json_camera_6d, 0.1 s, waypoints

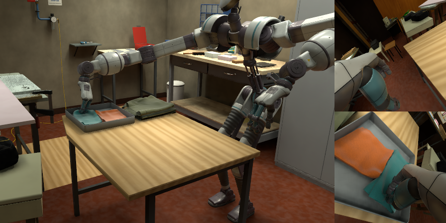R -516 -11 1962, -36 84 41, 37 53 -76, 0, tips 23 52 151, 30 71 155, 6 67 153. L 372 57 1271, -10 96 25, 77 -8 63, 80, tips 21 -8 153, 30 -108 155, 5 -108 155. Base. Camera 1372, 3 -95 -31
{"right": {"position": [-0.516, -0.011, 1.962], "rotation": [0.854, 0.124, 0.505, 0.374, 0.529, -0.762], "gripper": 0.000, "thumb": [0.023, 0.052, 0.151], "index": [0.030, 0.071, 0.155], "middle": [0.006, 0.067, 0.153]}, "left": {"position": [0.372, 0.057, 1.271], "rotation": [-0.631, -0.259, 0.731, 0.769, -0.085, 0.634], "gripper": 0.080, "thumb": [0.021, -0.008, 0.153], "index": [0.030, -0.108, 0.155], "middle": [0.005, -0.108, 0.155]}, "base": [0.000, 0.000, 0.000]}

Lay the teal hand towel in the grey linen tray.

{"right": {"position": [-0.516, -0.012, 1.962], "rotation": [0.858, 0.121, 0.498, 0.374, 0.518, -0.769], "gripper": 0.000, "thumb": [0.025, 0.077, 0.140], "index": [0.029, 0.052, 0.146], "middle": [0.006, 0.061, 0.150]}, "left": {"position": [0.371, 0.057, 1.272], "rotation": [-0.631, -0.259, 0.731, 0.769, -0.085, 0.634], "gripper": 0.080, "thumb": [0.021, -0.008, 0.153], "index": [0.030, -0.108, 0.155], "middle": [0.005, -0.108, 0.155]}, "base": [0.000, 0.000, 0.000]}
